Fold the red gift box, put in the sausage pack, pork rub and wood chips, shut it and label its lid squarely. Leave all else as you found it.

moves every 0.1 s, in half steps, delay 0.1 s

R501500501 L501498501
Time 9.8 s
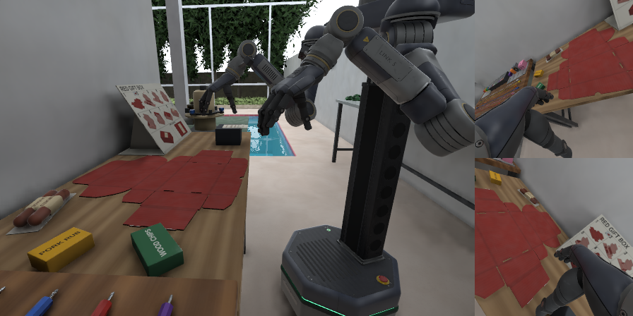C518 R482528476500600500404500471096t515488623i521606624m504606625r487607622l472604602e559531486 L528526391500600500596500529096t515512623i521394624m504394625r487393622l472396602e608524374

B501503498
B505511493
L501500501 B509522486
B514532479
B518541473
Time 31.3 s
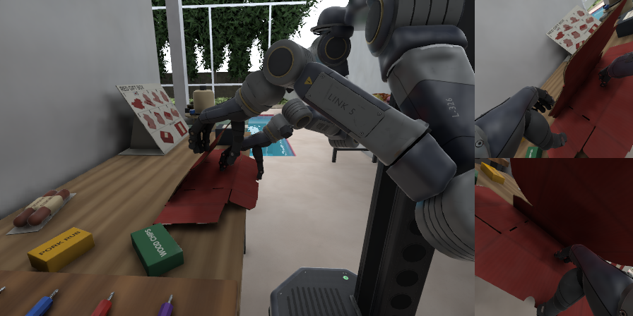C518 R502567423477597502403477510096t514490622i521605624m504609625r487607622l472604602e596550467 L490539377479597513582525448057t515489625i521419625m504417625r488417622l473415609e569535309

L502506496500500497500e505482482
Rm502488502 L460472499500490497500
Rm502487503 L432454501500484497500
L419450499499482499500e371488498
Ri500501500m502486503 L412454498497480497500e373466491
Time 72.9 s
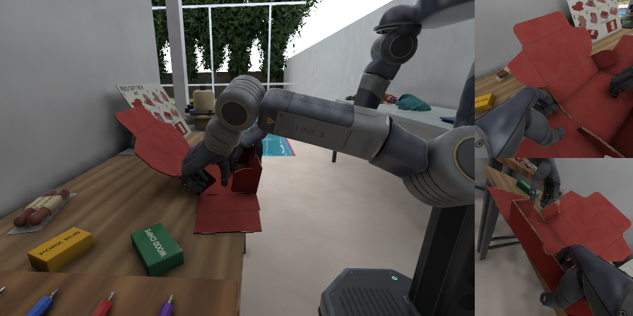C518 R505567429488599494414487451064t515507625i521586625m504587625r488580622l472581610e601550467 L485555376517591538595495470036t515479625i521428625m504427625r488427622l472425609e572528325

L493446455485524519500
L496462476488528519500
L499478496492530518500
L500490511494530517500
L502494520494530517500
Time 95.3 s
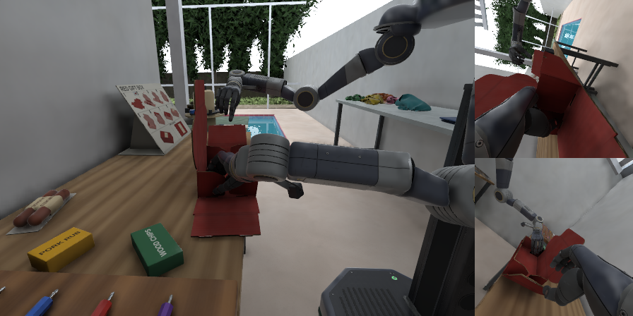C518 R493529469485584448494447416039t515520624i521573625m504574625r488575622l473576609e566518489 L488564386441576527491527404000t511458623i521444625m504446626r488445622l473440609e586541332

R511510564492510486500
R505512534
R501504510500502497500
hold
hold
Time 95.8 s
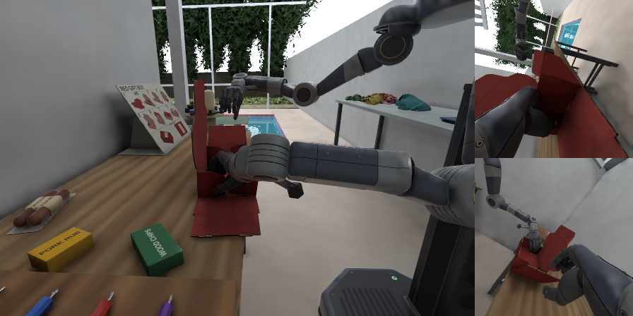C518 R495530481489583445484444419039t515520624i521573625m504574625r488575622l473576609e567514496 L488564386441576527491527404000t511458623i522445625m503446626r488445622l472440609e586541332

hold
R504528499499504501500
R506556497498510504500
R506574497497512506500
R509578495496514507500
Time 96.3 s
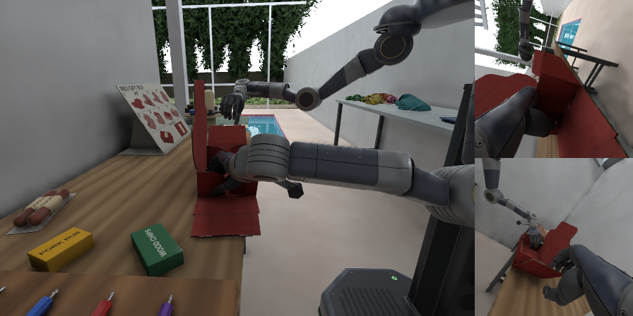C518 R496538480485582445481443420039t515520624i521573625m504574625r488575622l473576609e570519495 L488564386441576527491527404000t511458623i522445625m503446626r488445622l472440609e586541332

R508566482496510507500
R504546469495502510500
R500520465497494511500
R497498465497488511500
R493482463497486511500
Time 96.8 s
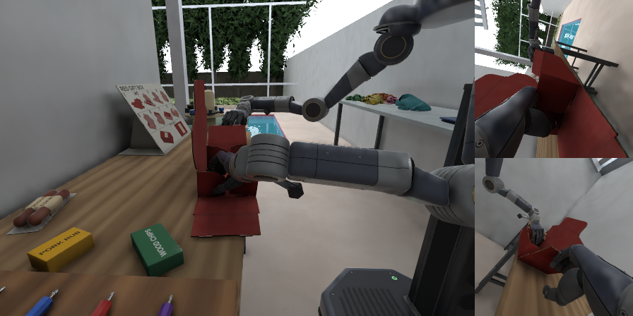C518 R496551474477578442484438423039t515520624i521573625m504574625r488575622l473576609e575528490 L488564386441576527491527404000t511458623i522445625m503446626r488445622l472440609e586541332

R491478459498484513500
R491482453501482513500
R490486449502482514500
R490492449502484520500
R489496450501486521500
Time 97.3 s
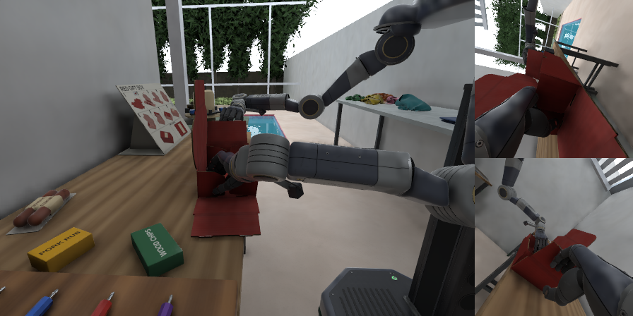C518 R494546461476575438505437422039t515520624i521573625m504574625r488575622l473576609e571525486 L488564386441576527491527404000t511458623i522445625m503446626r488445622l472440609e586541332

R486492456501488518500
R486490461502488514500
R492492477m500501501
R499498493500498503500
hold
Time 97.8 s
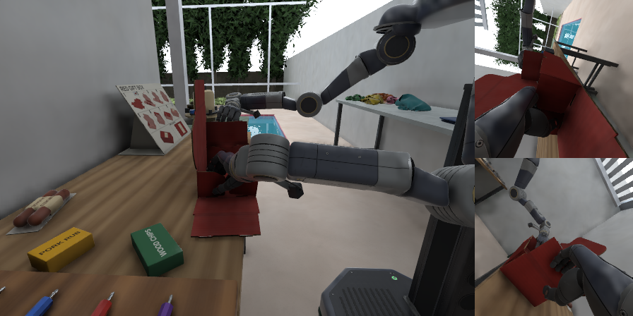C518 R490544452473572437520440423038t515520624i521573625m504573625r488575622l473576609e567523482 L488564386441576527491527404000t511458623i522445625m503446626r488445622l472440609e586541332

R501500499
R500500494
R495504472500496508500m499502500
R493508449502494517500
R493520443508498520500i500503501m500501500e513524479
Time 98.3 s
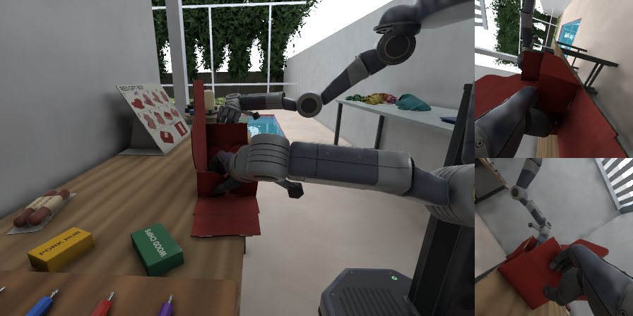C518 R490545449470571436524440423038t515520624i521571625m504574626r488575622l473576609e567523481 L488564386441576527491527404000t510458623i522445625m503446626r488445622l472440609e586541332

R493530452514504520500i500505501m500499500
R497528465518508516500i500507501
R501520477521512513500i501506501m500499500
R503516486524514513500i501504501
R503516489525512512500
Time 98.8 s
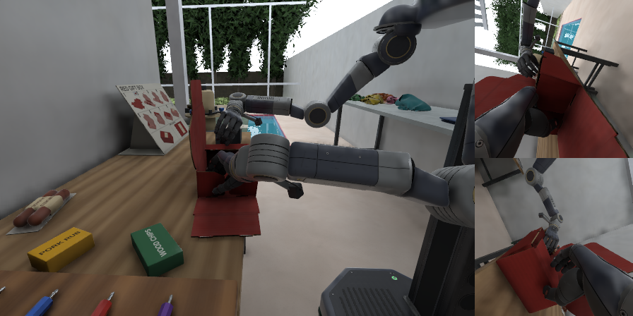C518 R488549440455573449528457414040t515520624i521576625m504574626r488575622l473576609e572531476 L488564386440576527491527404000t510458623i522445625m503446626r488445622l472440609e586541332

R502520490524512511500i501500500
R502524490522514512500i501499500
R503526492521514513500t500501500i501498500
R503526492522514515500i501497500
R503526492521516513500i500496500
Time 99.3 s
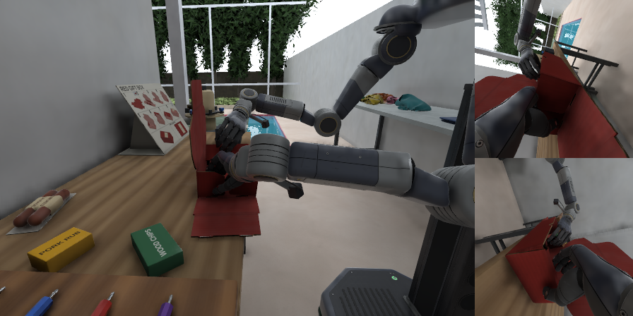C518 R488554439441576470520478405042t515519624i521577626m504574626r488575622l473576609e581539474 L488564386440576527491527404000t510458623i522445625m503446626r488445622l472440609e586541332

R504524493519516512500t500502500
R506522495518516510500i500497499 Lt504487496i498513495m501507497r500504498
R506520495515514510500t501503500i500497499
R503514497510508507500t501504500
R501508499504502502500t502504500
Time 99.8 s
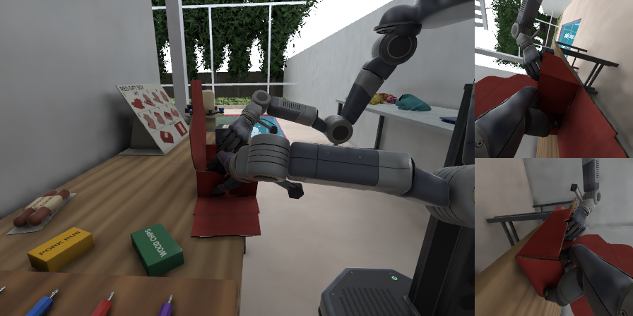C518 R489559438431572491509496400041t514518625i521574625m504574626r488575622l473576609e590545471 L488564386441576527491527404000t510458623i520445625m504446626r487445622l472440609e586541332

Rt502505500 L501516501499500499500
hold
Ri500499501
Rt502503500i500500501m500495500r500495499l500495500
R498506504t501502500i500501501m500487500r500487499l500488500
R498508510500502500500i500501500m500487500r500487500l500488500
R495510513501502501500t501503499i500497499m500494499r500495500l500494500
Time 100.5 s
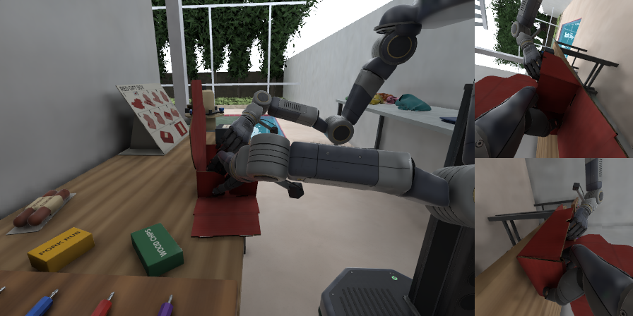C518 R489559438431572492508496400038t515518625i521575626m504568626r488569621l472571609e591545470 L488564386441576527491527404000t510458623i520445625m504446626r487445622l472440609e586541332

R494508517t501515497i500490498m501500498r500501500l500501500
R492506518501502501500t502526493i500485497m501497497
R492506515501502501500t503531489i500483495m501494496
Rt502520493i499488497m500494497
R501500499t502518493i499489497m500491497r500496500l500496500
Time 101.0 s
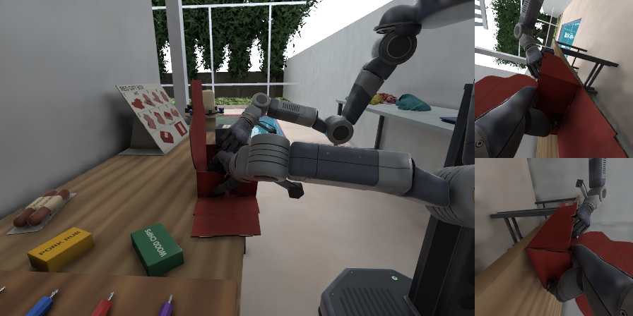C518 R487561442430571494507498400010t516537621i521562623m505562623r487564622l472567609e591545471 L488564386441576527491526404000t510458623i520445625m504446626r487445622l472440609e586541332

hold
Rt502518493i500490497m500491498r500494500l500494500
Rt502520492i500490497
Ri500489497m500491498r500496500l500496500
Rt503522490i499488496m501490497r501495498l500497500
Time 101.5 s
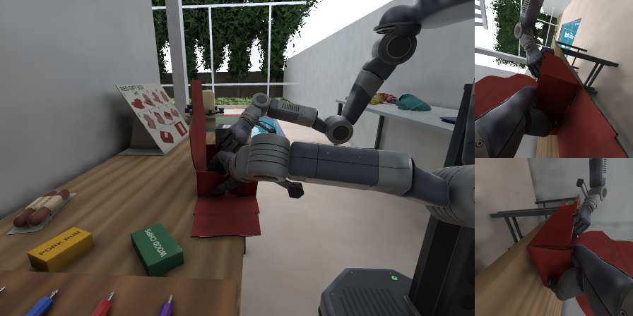C518 R487561443430571494507498400004t516539621i521558623m504558623r487559622l472560609e591545471 L488564386441576526491526404000t510458623i520445625m504446626r487445621l472440609e586541332

Rt503523490r501495498l500497500
Rt503524489i499488495m501490496
Rm500490496l501498499
hold
hold
R497514497t502520492i500491497m500492497r500497499
